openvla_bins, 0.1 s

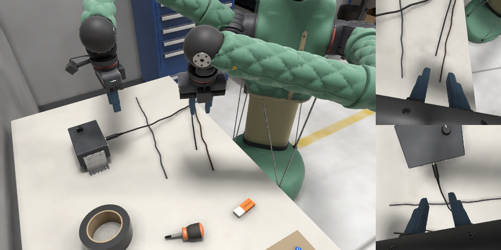R -215 -63 818, 2 76 65, -48 -56 68, 35. L 33 -44 754, -1 57 82, 99 -10 8, 30. Camera 640, -2 -76 -65

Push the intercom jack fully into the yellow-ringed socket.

128 128 128 128 128 128 82 128 128 128 128 128 128 69
